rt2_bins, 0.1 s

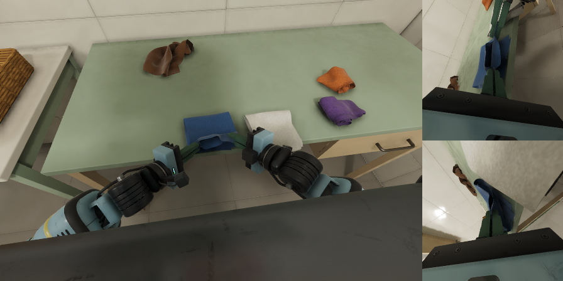R 461 -115 840, 76 53 -38, -45 1 -89, 2. L 445 4 835, 65 -68 -34, -47 -1 -88, 2. Base. Head -8 58. Camera 187 -10 1282, 52 -7 -85, -14 -99 0

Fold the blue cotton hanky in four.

0 128 128 128 128 128 129 255 128 127 128 127 128 127 255 128 128 128 128 128
